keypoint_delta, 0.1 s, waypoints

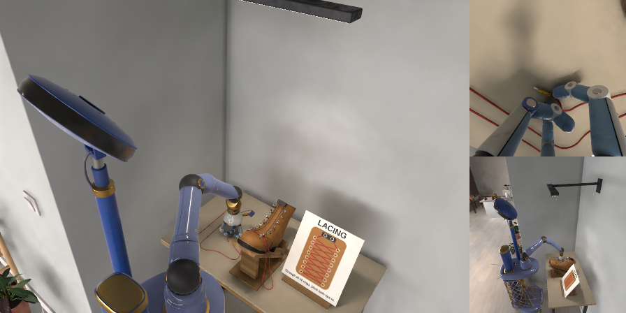R 22 1373 1304, 0 100 -1, -29 -1 -96, 25, tips 0 28 100, 15 9 133, -15 9 133. Base. Camera 2174, 1 57 82, 100 -2 0

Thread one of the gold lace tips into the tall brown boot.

R500502500499500496501500504t500499498i500500500m500500500 B500500500
